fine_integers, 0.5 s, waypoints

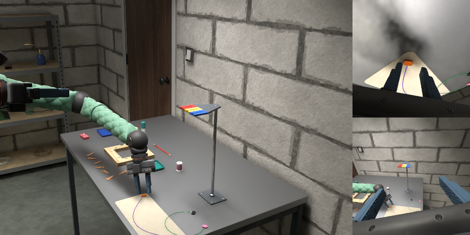R 691 -164 1365, 67 73 -16, 74 -64 20, 110. L 798 279 831, 20 -36 -91, 96 -13 26, 36. Camera 1147 -1001 1619, -16 93 -33, 99 17 1
69071,-16391,136522,-18484,-10529,-17292,11000,79767,27919,83073,20849,17438,-1104,3641

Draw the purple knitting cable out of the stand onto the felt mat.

69072,-16377,136526,-18477,-10537,-17275,11000,79519,28495,86151,20848,17435,-1091,3641
